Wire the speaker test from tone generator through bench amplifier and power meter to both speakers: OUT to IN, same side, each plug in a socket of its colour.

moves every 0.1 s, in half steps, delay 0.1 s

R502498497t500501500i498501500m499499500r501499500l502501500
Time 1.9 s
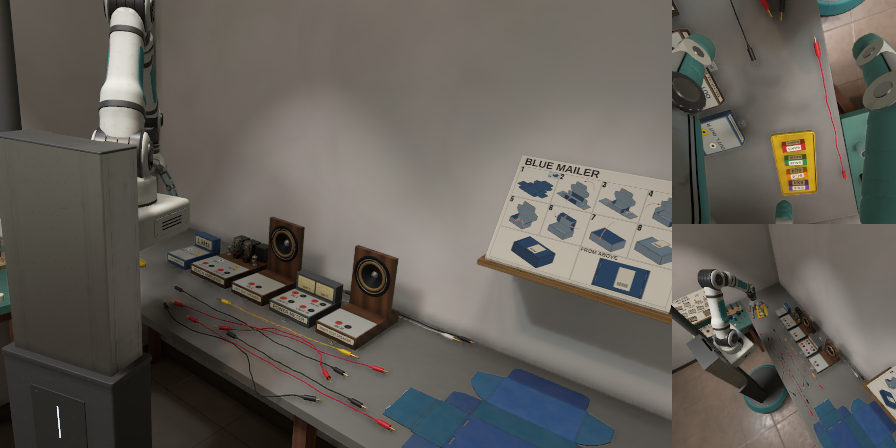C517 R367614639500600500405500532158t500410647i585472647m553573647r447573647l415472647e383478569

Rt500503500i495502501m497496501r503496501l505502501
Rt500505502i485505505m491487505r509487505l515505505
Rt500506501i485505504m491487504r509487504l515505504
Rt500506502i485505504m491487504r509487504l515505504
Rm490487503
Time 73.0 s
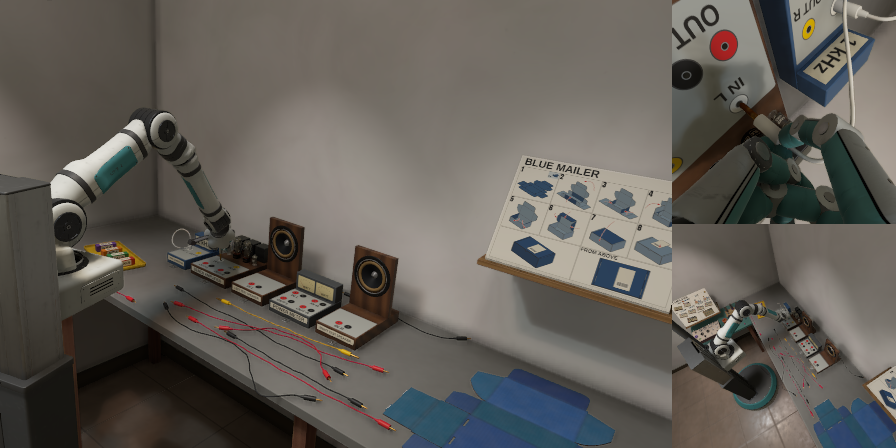C517 R413668694489563577545434560020t500522611i508496642m484483583r494505642l485495646e388551588

R502508501
R500508497
hold
hold
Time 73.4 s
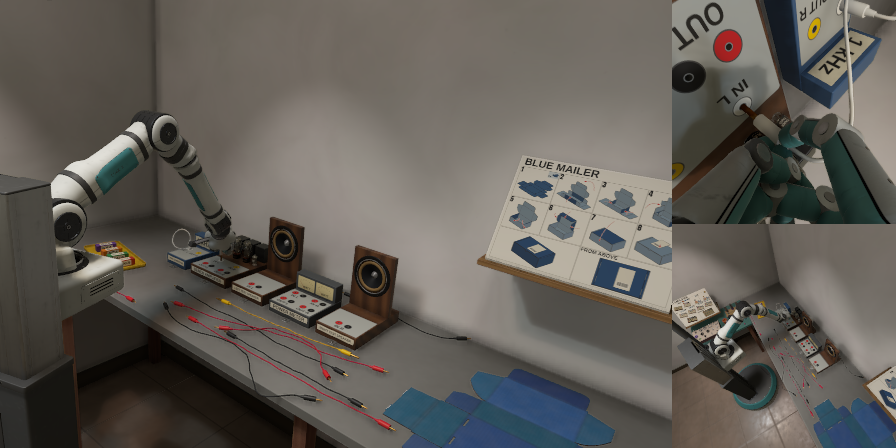C517 R413670694489563577545434560020t500522611i508496642m484483584r494505642l485495646e389552588

R500498497
hold
hold
hold
R501502498
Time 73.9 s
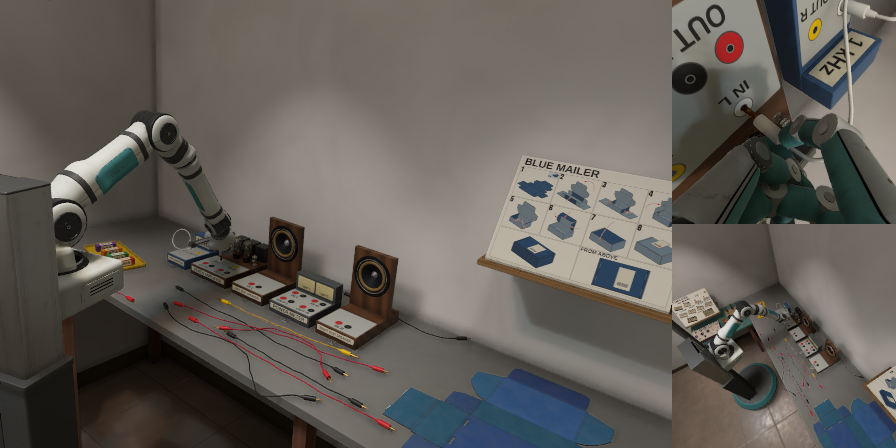C517 R413670694489563577545434560020t500522611i508496642m484483583r494505642l485495646e389552588

R501506498
R500512497
R501514496
R502518494
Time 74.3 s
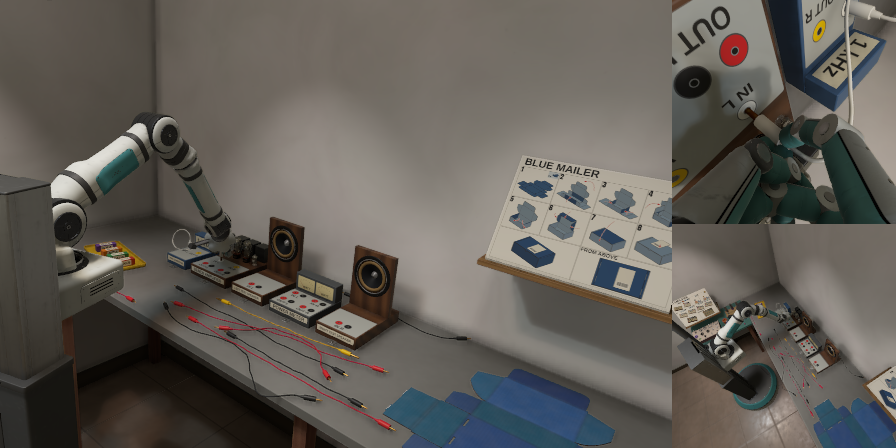C517 R413673694489563577545434560020t500523611i508497642m484483584r494506642l485495646e389553589

R502518494
R500520493
R500524493l498500502
R500526493i487503492r507490492
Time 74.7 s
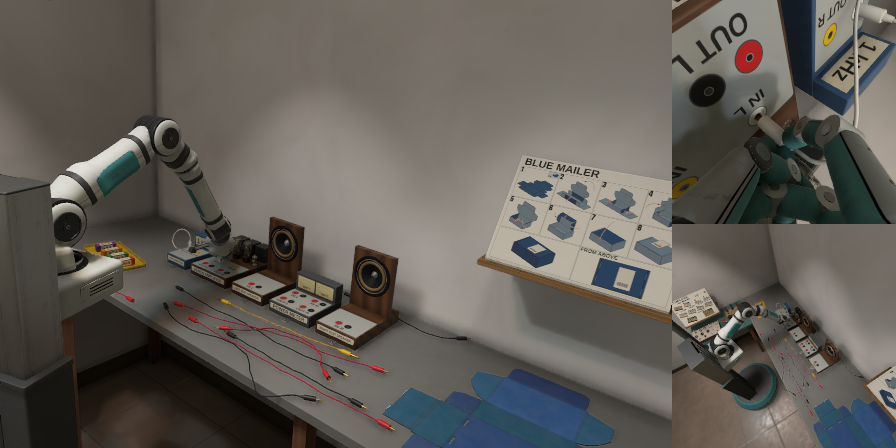C517 R413676693489563577545434560021t500523611i509499643m484483583r495508642l486495646e390556590

R501522491l498500501
R500520490i486502491
R501522491
Ri485499491r505487491
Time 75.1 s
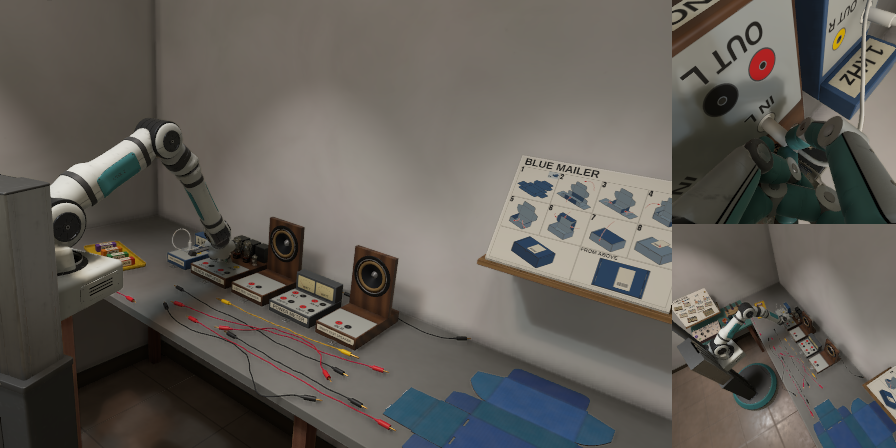C517 R413677693489562578545433559022t500523611i511501643m484483584r497510643l484495647e391557591

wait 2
R500512497
R498506499
R499498502
R498492503
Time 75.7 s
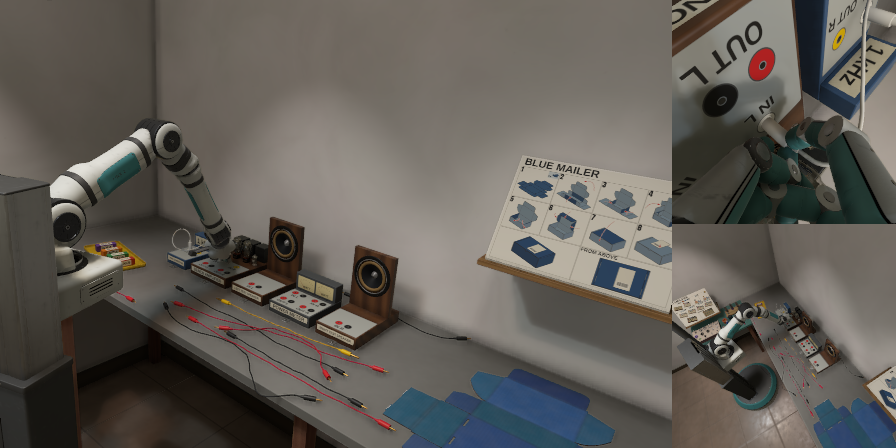C517 R413677693489562577545434560021t500523611i510500642m484482583r496509642l484495647e390557591

R499490502
R500490500
Rl501501500
Rl502501500
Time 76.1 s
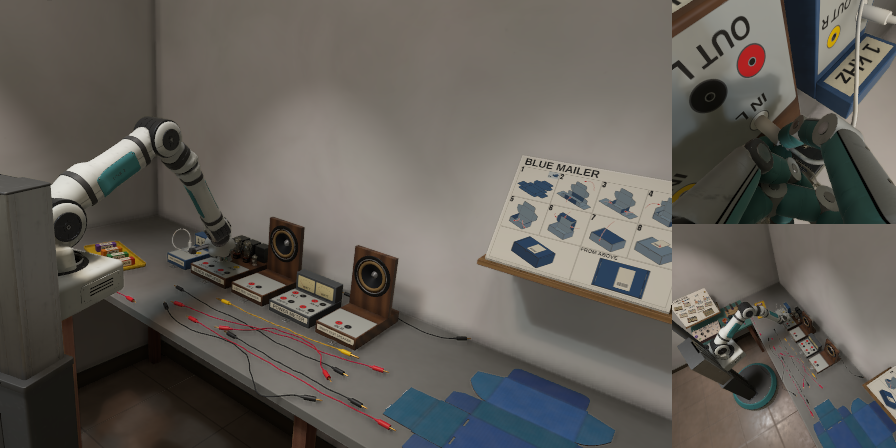C517 R413676694489563577545434560020t500523611i507496642m484483583r493505641l484494647e390556590

Ri489506492r509493493l503502499
Rl504502499
Ri505498500r496505500l505503498
Ri506498500l506503497
Ri506498500l506503496
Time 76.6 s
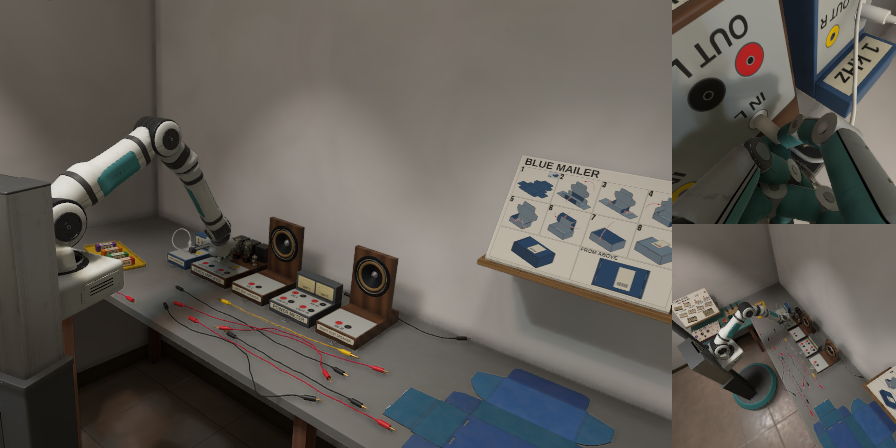C517 R413676694489563577545434560021t500523611i508495641m484482583r493505640l485495647e390556590

Ri507498500r495506501l504501497
Ri506498502r496505502l501500498
Ri504499502r498503502l499498500
Rl497497501
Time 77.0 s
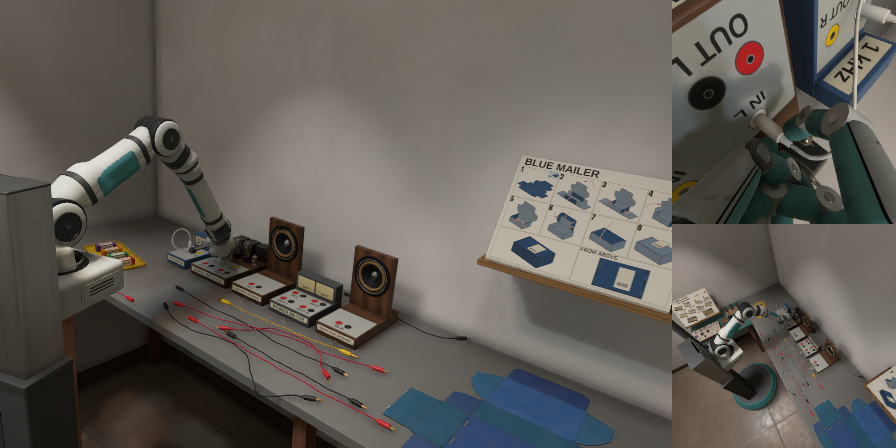C517 R413675694489563577545434560027t500523611i516492643m484483583r487513642l486496645e390555590

Ri500501501l496495503
Rl495495503
Rl499500501
Ri499501501r501500501l501502500
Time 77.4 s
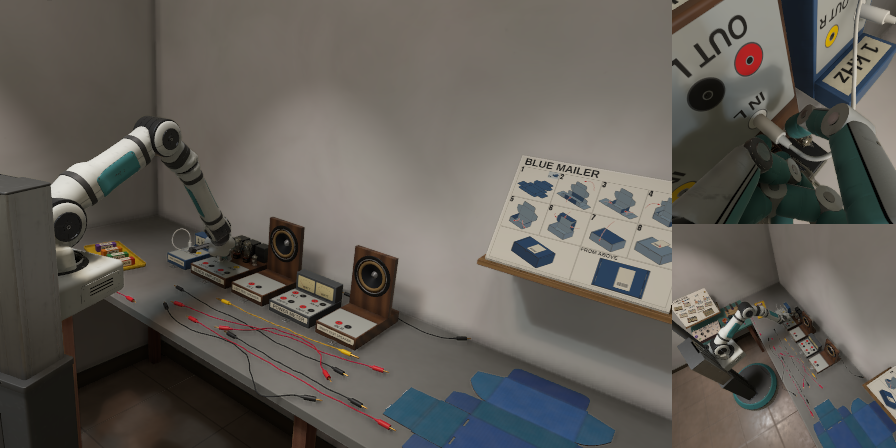C517 R413675694489563577545434560027t500523611i516493644m484482583r487513643l482492648e390555590

Ri499501502r502499502l502503499
Ri499502501r503499501l502502499
R501496496i499502501r502499501
R501492488r501500502
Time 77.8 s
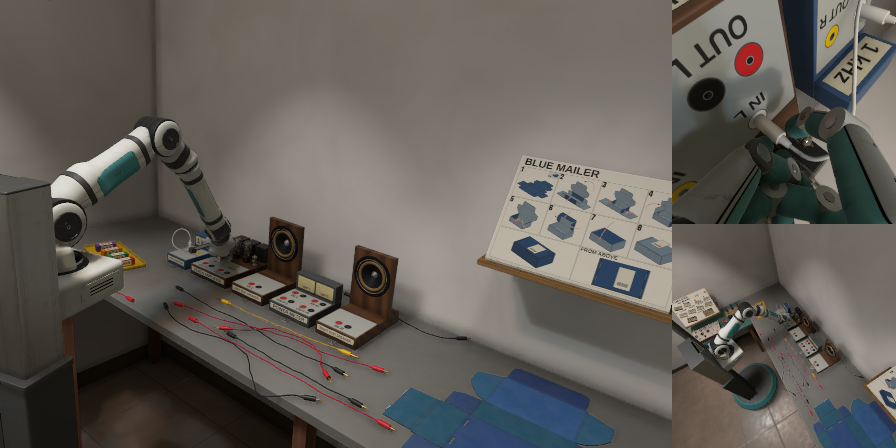C517 R413675694489563577545434560026t500523611i516494645m484483583r490512645l484495647e390555590

R502486477499502502500i500500501
R500480463494506508500i500500501
R494476449492510514500r501500500
R486474443489516519500
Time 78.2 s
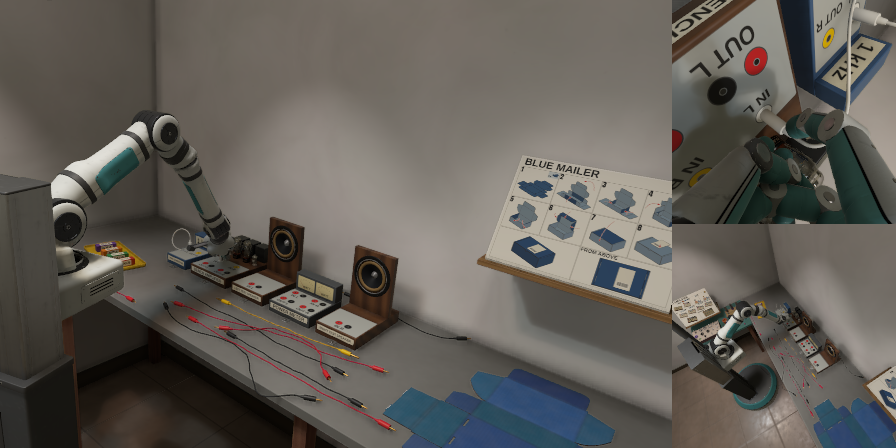C517 R413672688489565575550438561026t500523611i516495647m484482583r490513647l484495647e390551588

R478476445485520524500
R473480449486522527500
R472482450485522528500
R472482450485522528500
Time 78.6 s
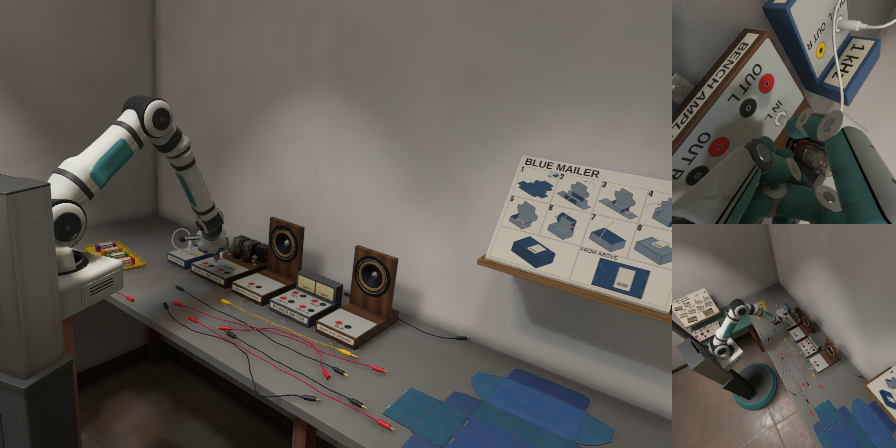C517 R408668676488570571569454557026t500523610i516495647m484482583r490513647l484495647e387542582

R473480449485522528500
R476482448483522527500
R479482450483522527500
R485484452485522528500
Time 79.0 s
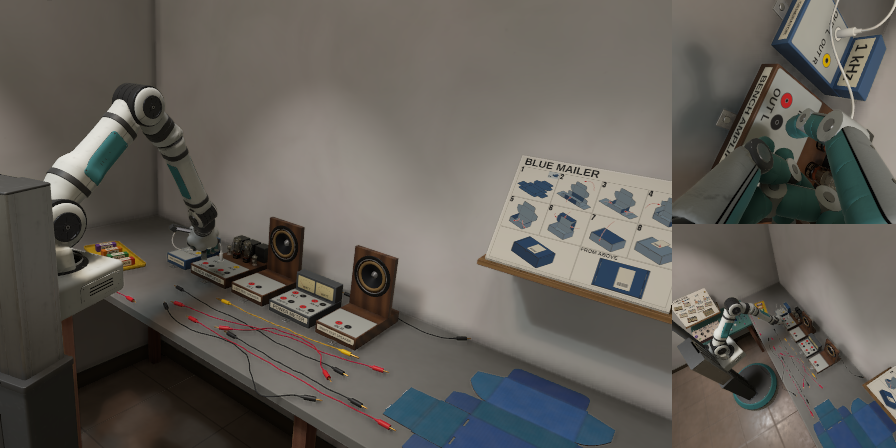C517 R402664664484576563586479546026t500523611i516495647m484482583r490513647l484495647e383533574

R491484454485522528500
R498486454485522528500
R504488456485522528500
R510490458485522528500
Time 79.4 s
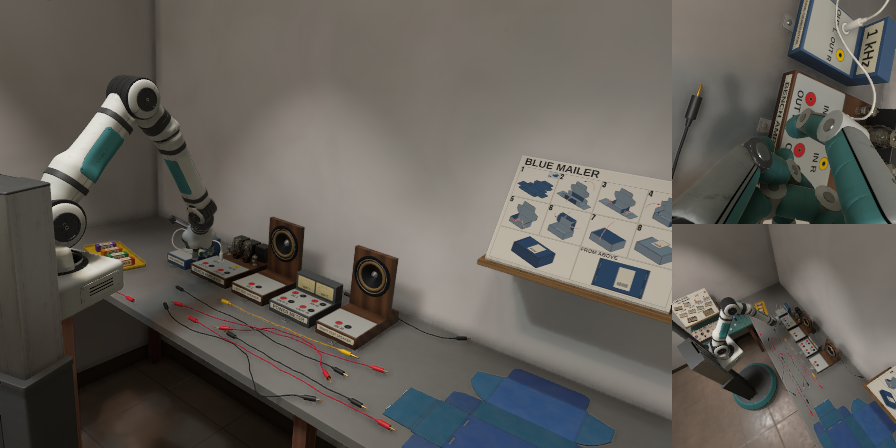C517 R400662656479578559594500534026t500523611i516495647m484482583r490513647l484495647e383529570

R517492458483522527500
R526492460483522527500
R532492462486522527500
R537494462486522527500
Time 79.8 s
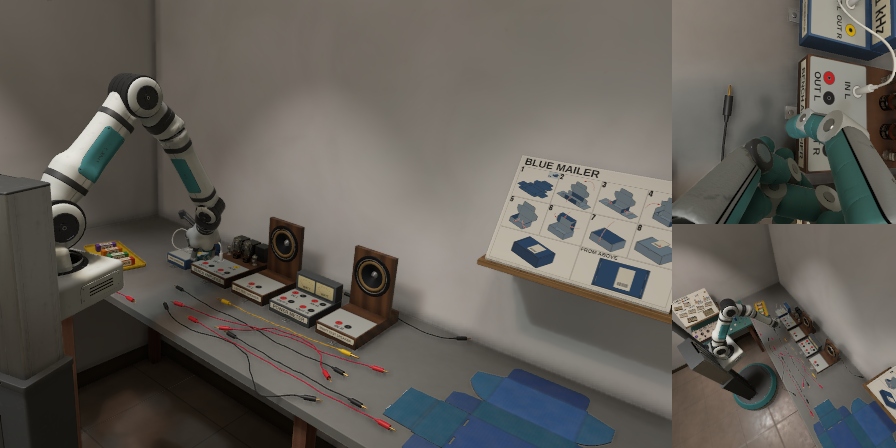C517 R405660647472580553596523516026t500523611i516495647m484482583r490513647l484495647e385528566

R541496463485522528500
R546498464485522528500
R548498463483524527500
R549498466483524527500
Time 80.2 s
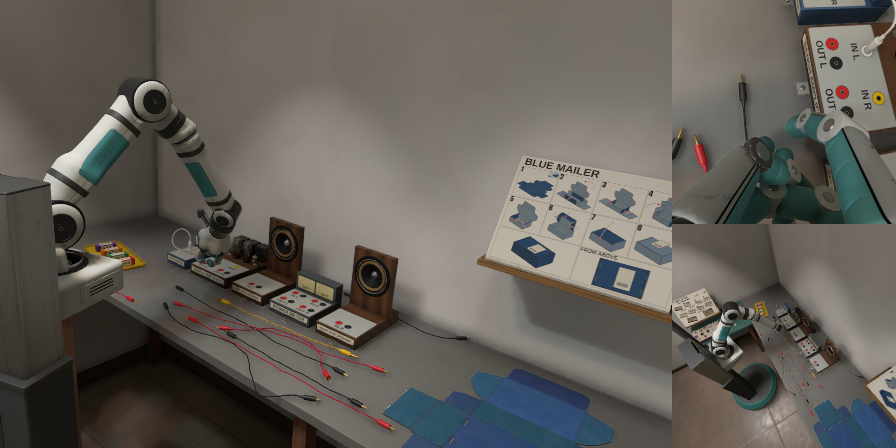C517 R415659638463579549589545494026t500523611i516495647m484482583r490513647l484495647e394530562

R547498465486522527500
R546498464486522527500
R547498465486522527500
R547500465485522528500
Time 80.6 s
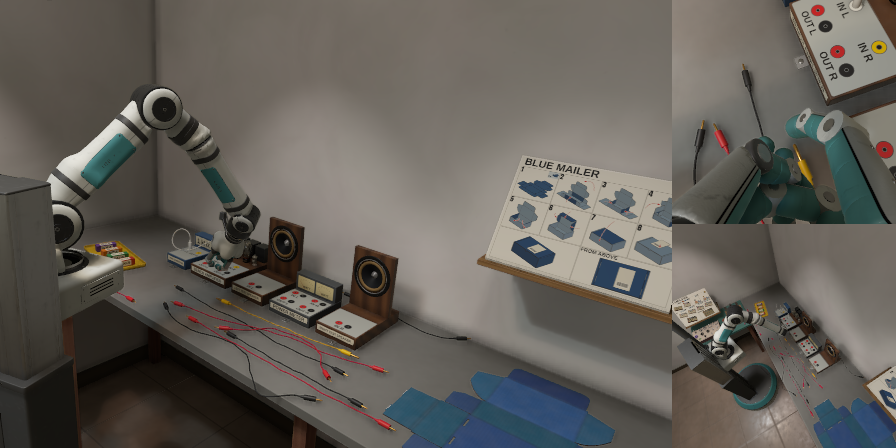C517 R425659631455576548575561474026t500523611i516495647m484482583r490513647l484495647e402534560

R546502467485522528500
R545506468484522526500
R542512469484522526500
R538516471486522527500
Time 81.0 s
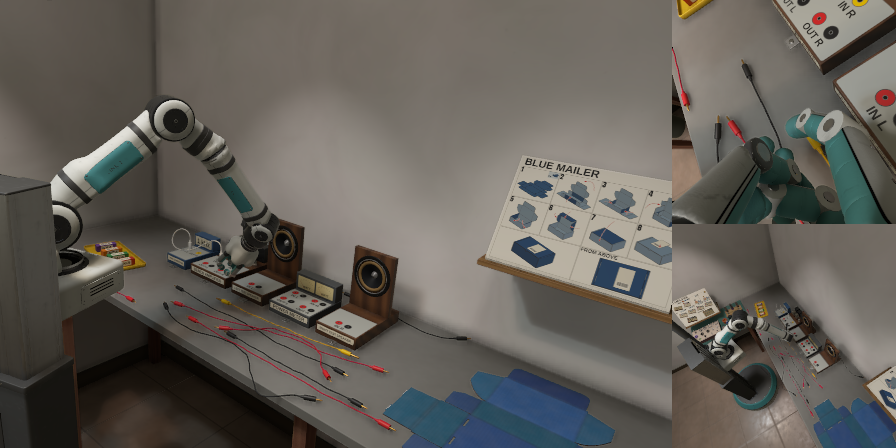C517 R434660625449572547558569457026t500523611i516495647m484482583r490513647l484495647e408538558

R537520472486522527500
R535526476484522526500
R531534478483522527500
R526540481485522528500
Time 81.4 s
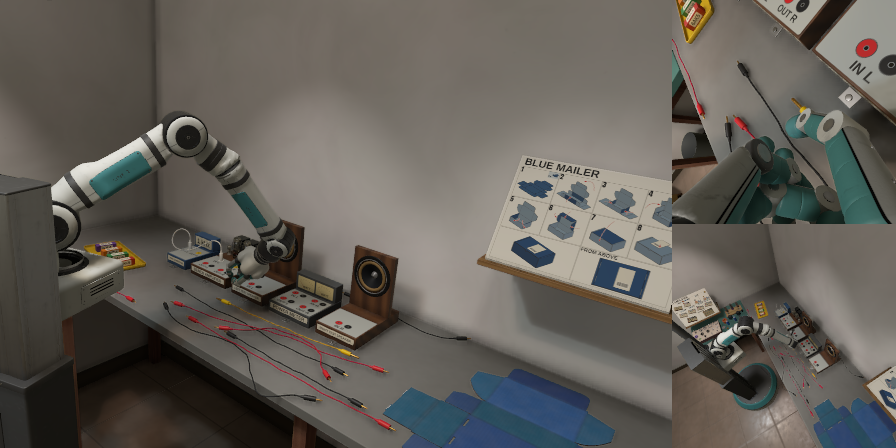C517 R442666619443566548535573441026t500523610i516495647m484482583r490513647l484495647e417547556

R523546482486522527500
R520548482487522525500
R518548486485522524500
R513538489489518519500
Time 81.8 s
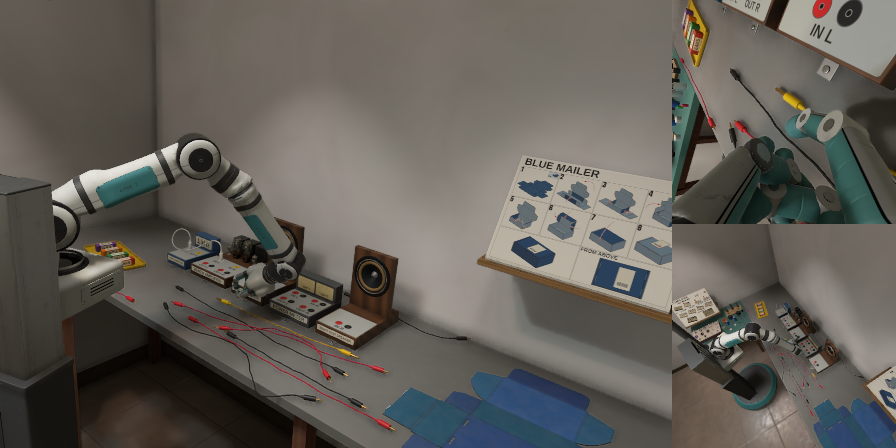C517 R447676615438559551509570429026t500523611i516495647m484482583r490513647l484495647e425559556

R509524491493512513500
R503510495497506505500
hold
hold
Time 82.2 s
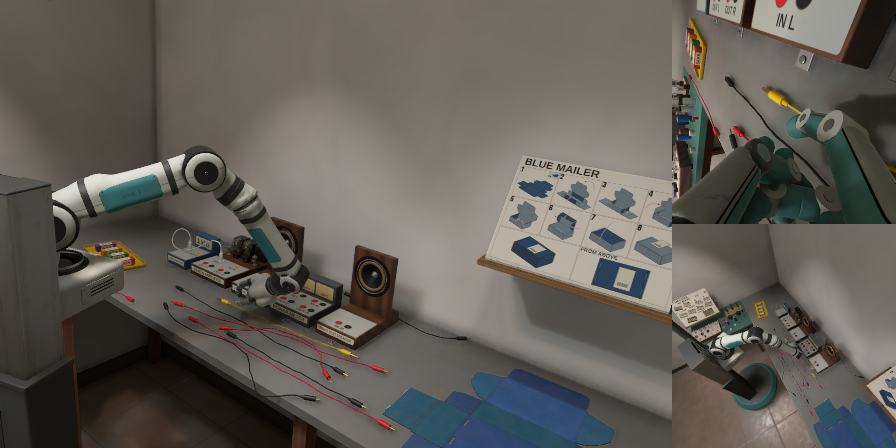C517 R449681614437557553498567426026t500523610i516495647m484482583r490513647l484495647e429567555

R498498499
hold
R497500500
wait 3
R491500506
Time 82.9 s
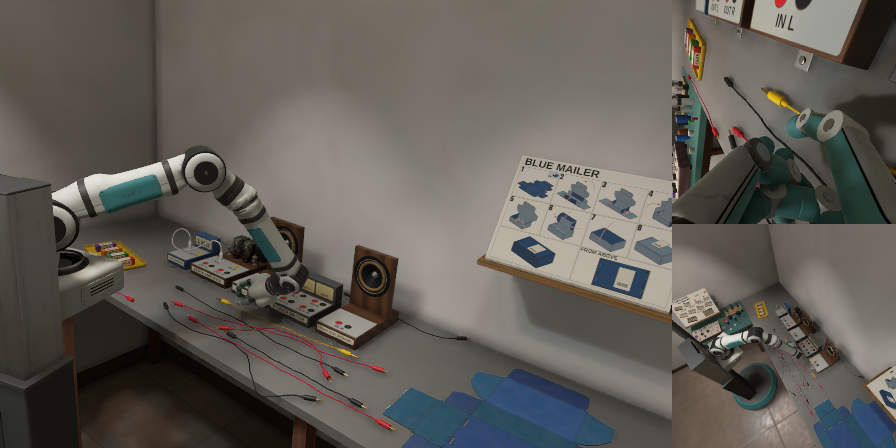C517 R449681614437557553498567426026t500523611i516495647m484482582r490513647l484495647e429567555

R482506512500502500500
R472512519500506500500
R463516525500508500500
R460518528500508500500
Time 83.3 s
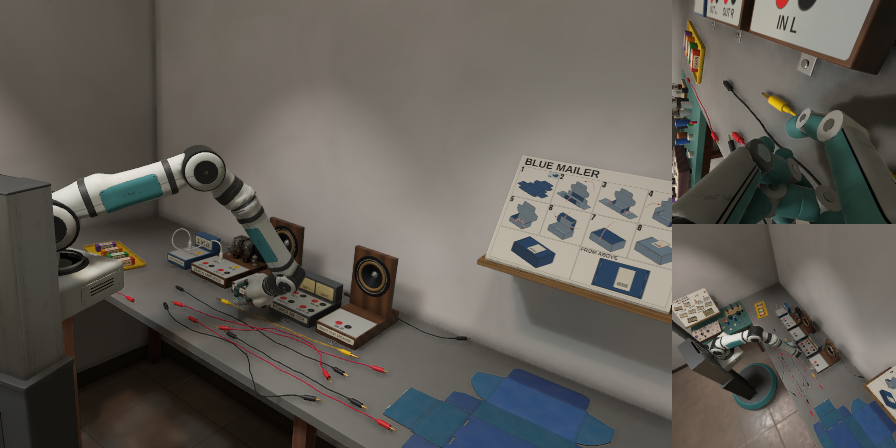C517 R445683618438557555496567426026t500523610i516495647m484482583r490513647l484495647e427566558

R460520528500508500500
R467522523500506500500
R477522515500504500500
R487522508
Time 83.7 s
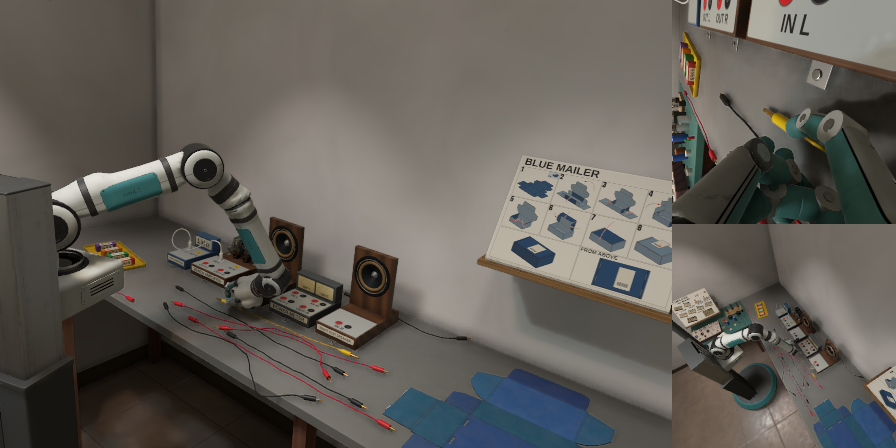C517 R438687623441557557492567426026t500523611i516495647m484482582r490513647l484495647e426567561

R492518504
R496512502
R497508500
Ri502502501r501502501
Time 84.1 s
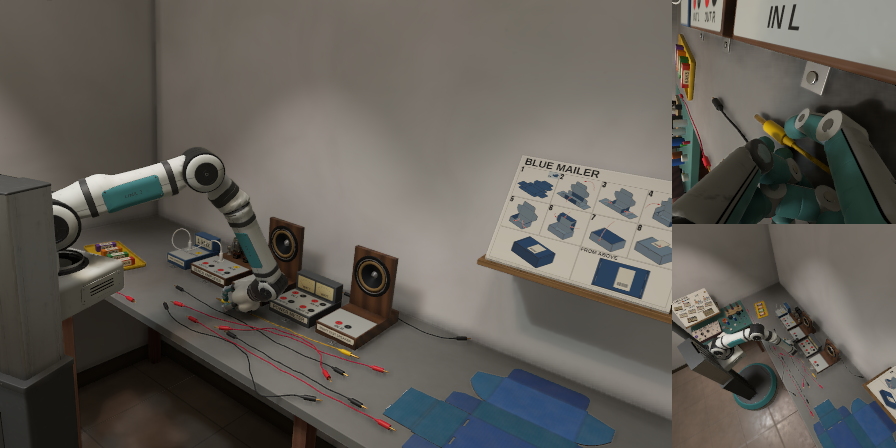C517 R436691625441557558491567426026t500523610i514494646m484482583r490512646l484495647e426569562

Ri504504502r503504502
Ri506506502r504507502
Ri508508503r505510502
Ri496509499r510499499
Ri488508492r512491492
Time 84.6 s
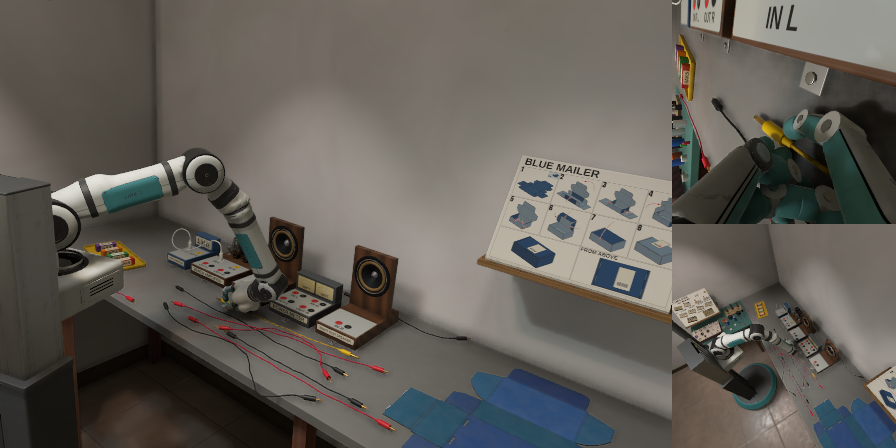C517 R436691625441556558491567426026t500523611i514494646m484482582r490512647l484495647e426570562

Ri489507492
Ri496505496r506497496
Ri498506498r506500498
Rr506501499
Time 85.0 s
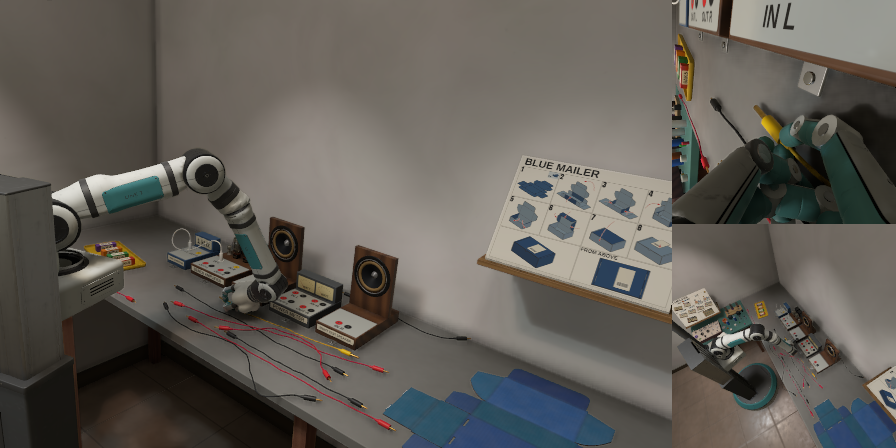C517 R436692625441556558491567426021t500523610i509497644m484482583r494507644l484495647e426570562

Ri499506499
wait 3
Ri487504491r508489491
hold
hold
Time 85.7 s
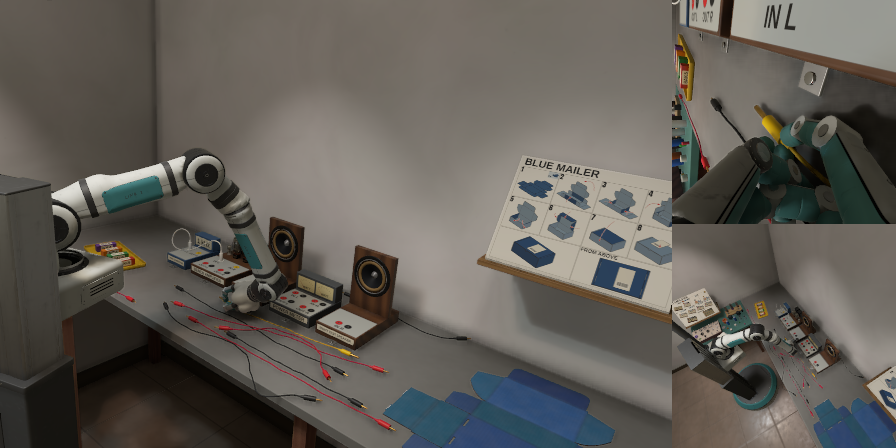C517 R436692625441557558491567426021t500523611i508496644m484482582r494507644l484495647e426570562

Ri490506493r509492493
hold
hold
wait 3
R498488499
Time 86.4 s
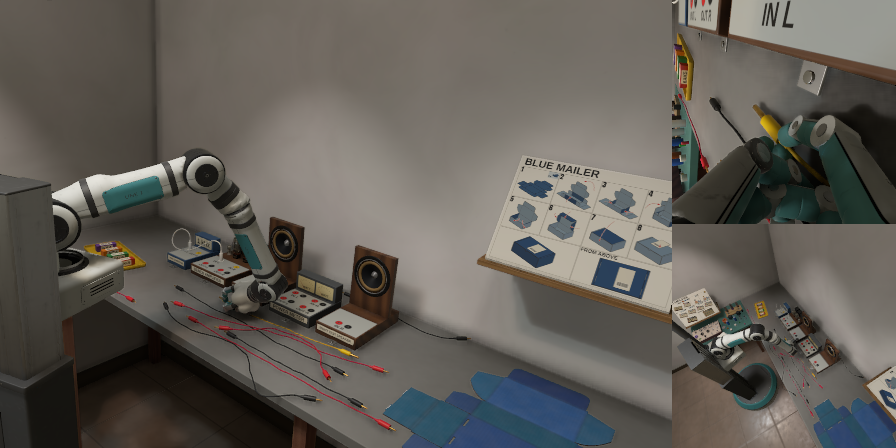C517 R436692625441557558491566426021t500523611i507496643m484482582r493506644l484495647e426570562

R496478499501500498500
R487464505500498497500
R475456514501496496500
R453460528499492494500
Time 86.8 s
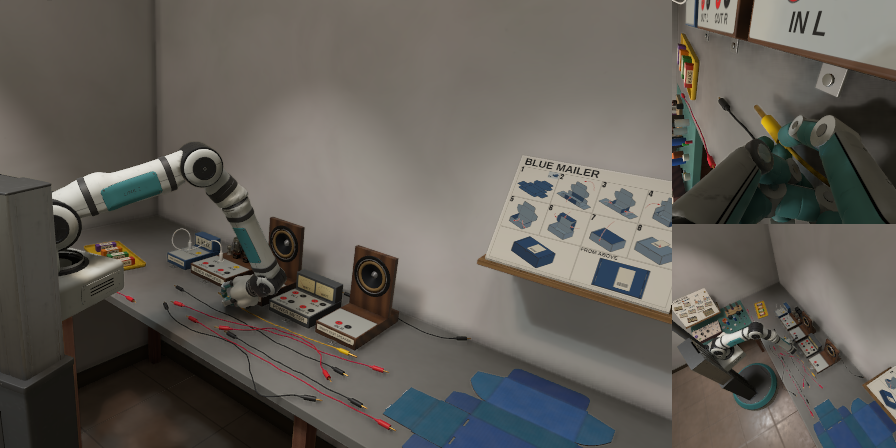C517 R434686626441558557494567426021t500523610i507496643m484482582r493506644l484495647e423563563

R432468540496488492500
R419478548497486490500
R415484550497486490500
R414486552497486490500
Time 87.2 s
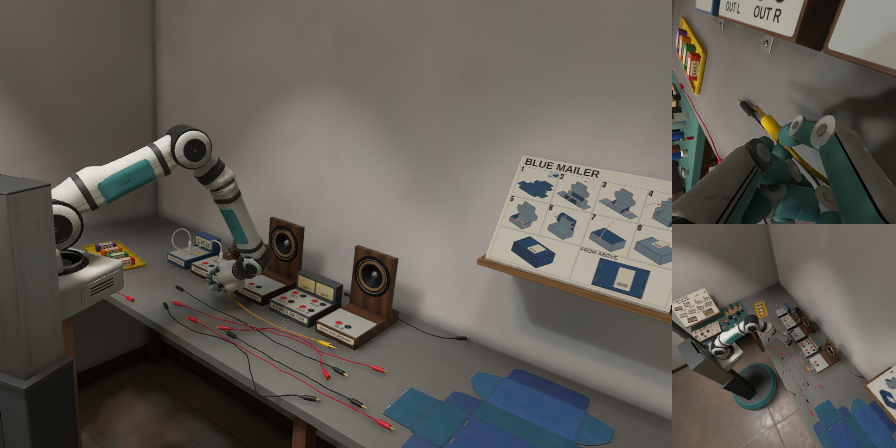C517 R420681635440562551503565424021t500523611i507496643m484482582r493506644l484495647e416557568

R411486552497484488500
R412486550497484488500
R414486552498486489500
R412486550498486489500
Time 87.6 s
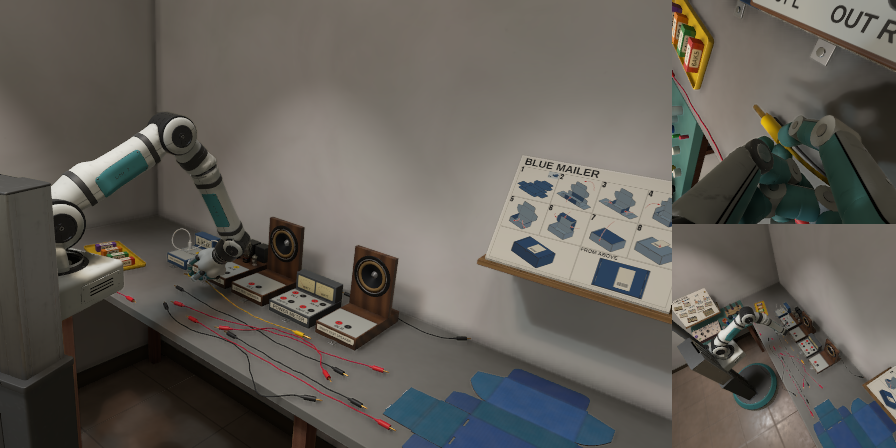C517 R399679648441569541519562424021t500523610i507496643m484482582r493506644l484495647e400549579

R412486550498486489500
R414484552499486487500
R414486552499486487500
R412486550499486487500
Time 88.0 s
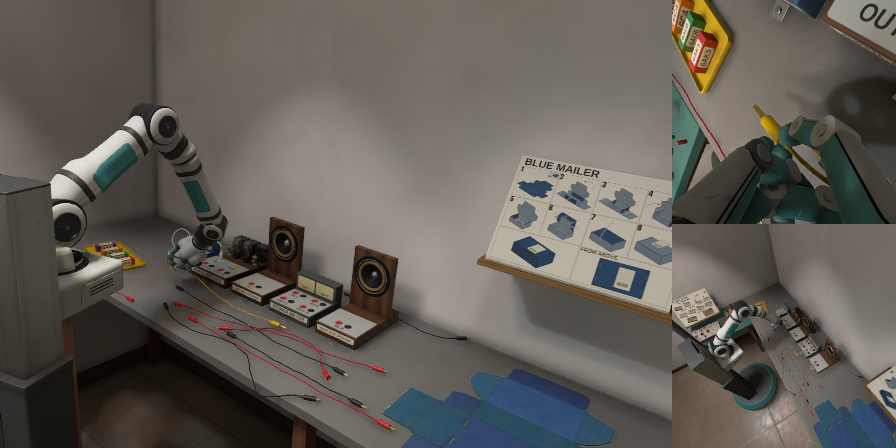C517 R380676659444575534533558426021t500523611i507496643m484482582r493506644l484495647e387546585

R412486550499486487500
R412486550502486487500
R415486550502488487500
R413486549502488487500
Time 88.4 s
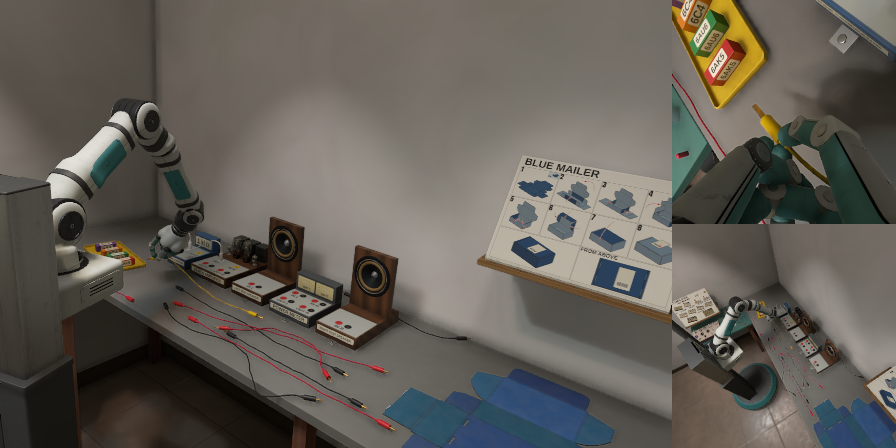C517 R361674670449581528547554430021t500523610i507496643m484482582r493506644l484495647e374545590

R413486549502488487500
R415486550500488486500
R421484552502488484500
R437478551502488480500
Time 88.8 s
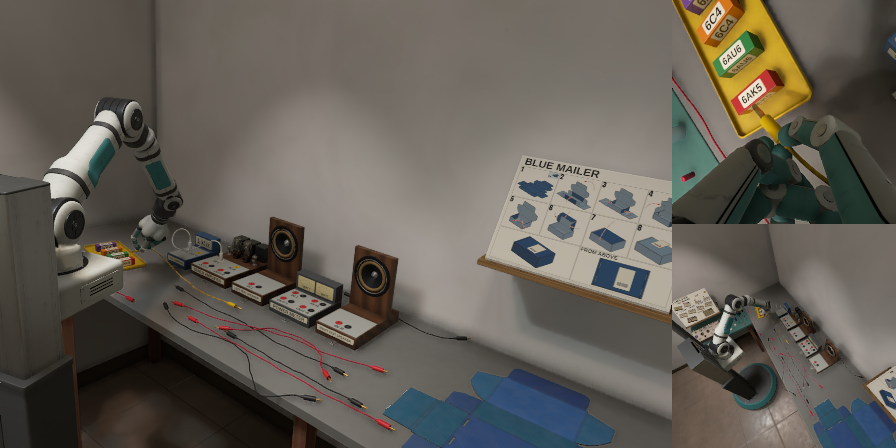C517 R342671682456586524559548435021t500523610i507496643m484482582r493506644l484495647e361546593

R461472548501488474500
R497466545501488471500
R530464537500488466500
R555460530500490463500
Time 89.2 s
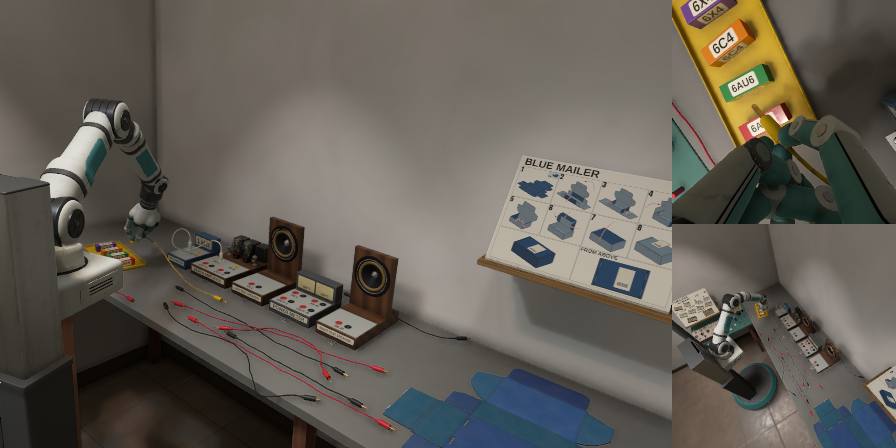C517 R340665692474594521574534441021t500523611i507496643m484482582r493506644l484495647e355548595

R566458528500490463500
R573460525498490462500
R574462524498490462500
R576460525500492463500
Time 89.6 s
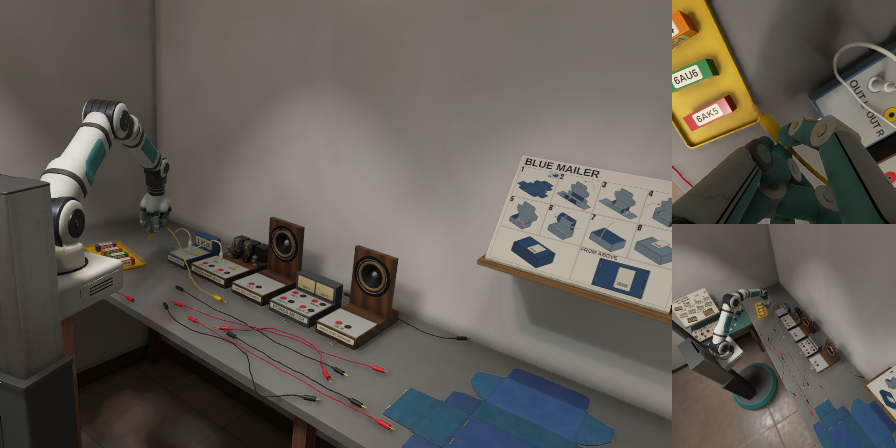C517 R356657698499598519584511447021t500523610i507496643m484482582r493506644l484495647e355548595

R576460525501492461500
R576462525499490460500
R574466524499490460500
R568480522500490463500
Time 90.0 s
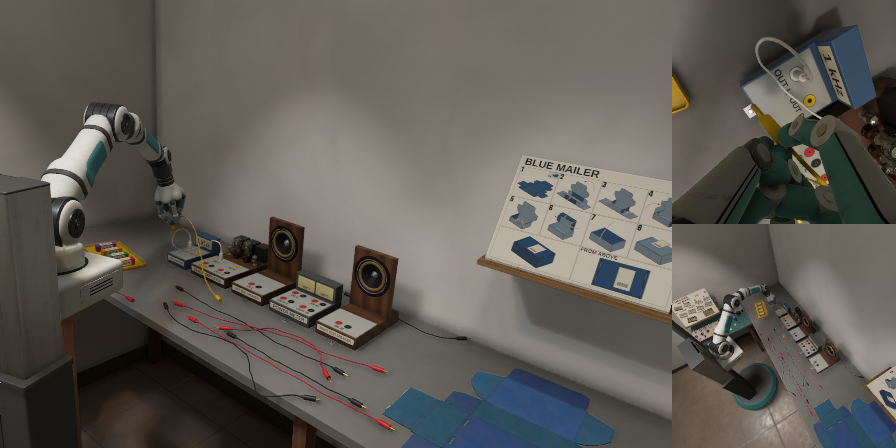C517 R371650703522596519587489452021t500523611i507496643m484482582r493506644l484495647e355550597

R560496519500488463500
R545522513497488463500
R530544509497488466500
R515562506498488469500
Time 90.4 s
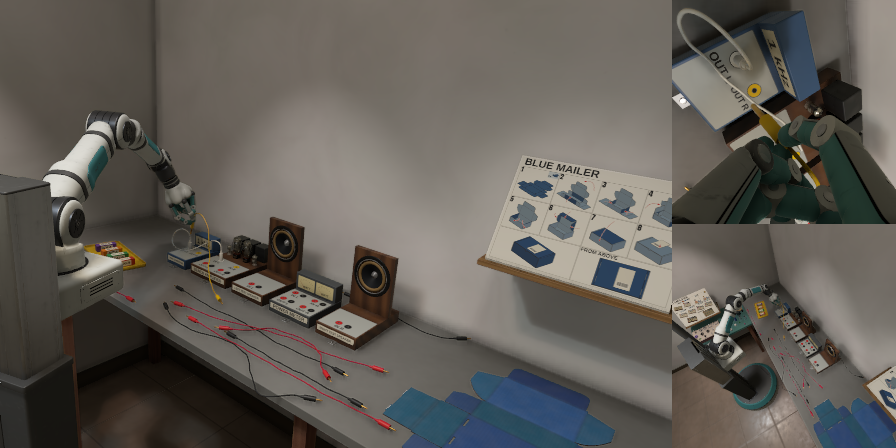C517 R384653708547586521584463461021t500523610i507496643m484482582r493506644l484495647e353558601

R510564503497488473500
R506550499497490480500
R504532498498494486500
R502514497
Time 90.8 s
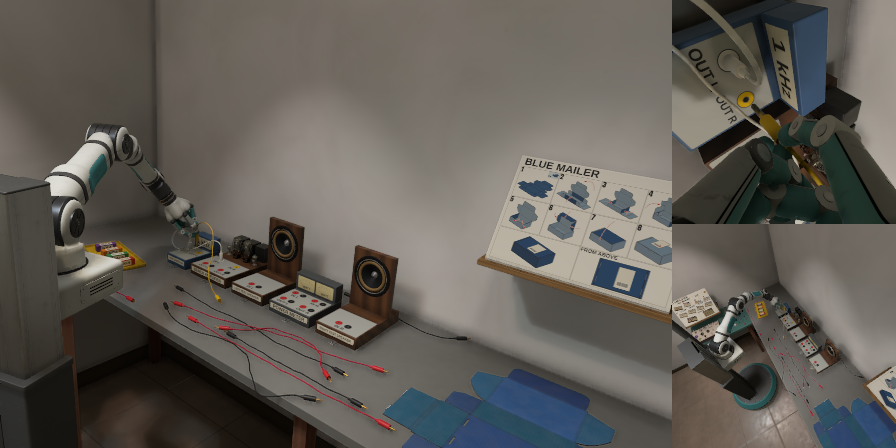C517 R385663709558578523580450467021t500523610i507496643m484482582r493506644l484495647e351565604

hold
hold
hold
hold
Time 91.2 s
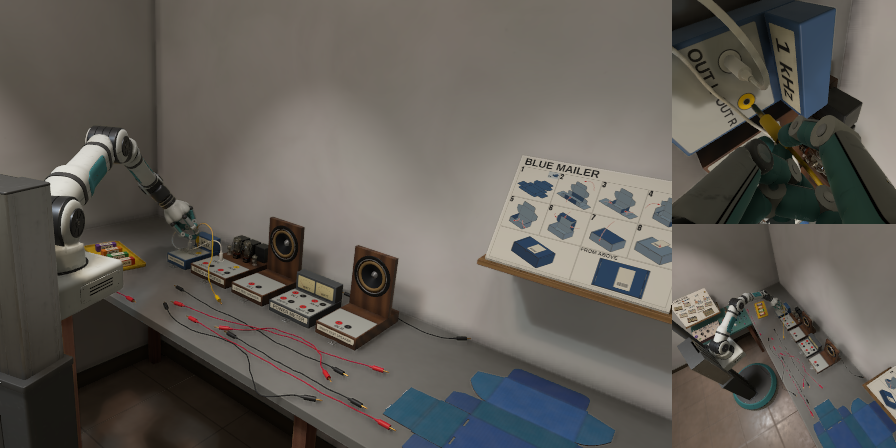C517 R385664709559577523580449468021t500523610i507496643m484482582r493506644l484495647e351567605

R502498497
R503498495
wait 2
R501498498
hold
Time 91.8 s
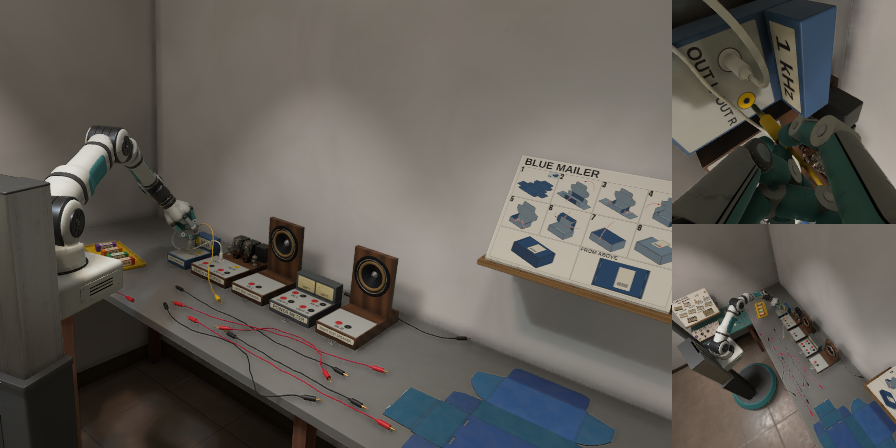C517 R386664709559577523580449468021t500523611i507496643m484482582r493506644l484495647e351567605

R501502498499500502500
R501512498497498505500
R504516498495498507500
R507512497
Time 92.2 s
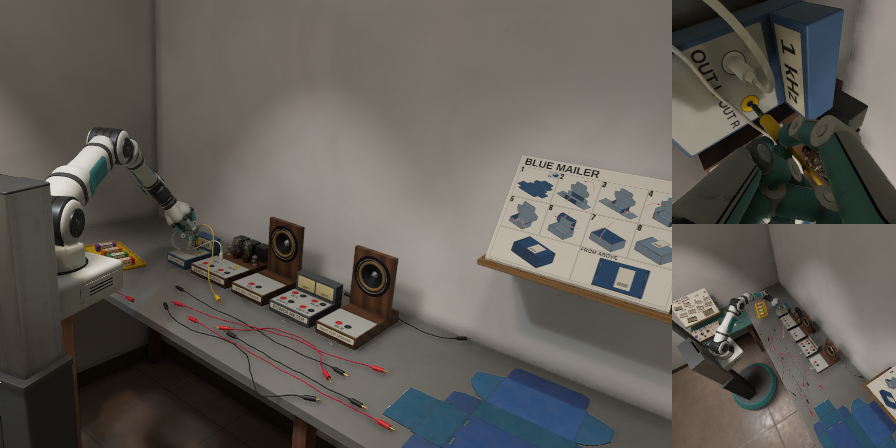C517 R386667709557579522581450469021t500523610i507496643m484482582r493506644l484495647e351568605

R508506496
R509504494
R506504495
R502508497
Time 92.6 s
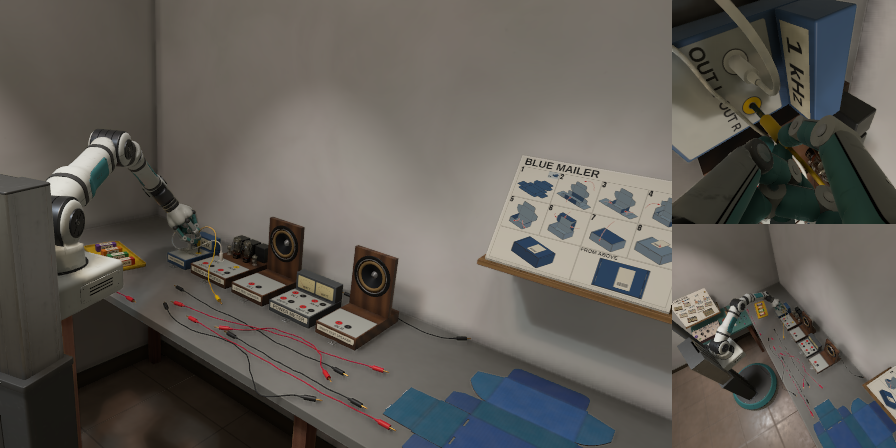C517 R387669709556580521581450470021t500523610i507496643m484482582r493506644l484495647e352569605

R498508499
R498502499
hold
hold
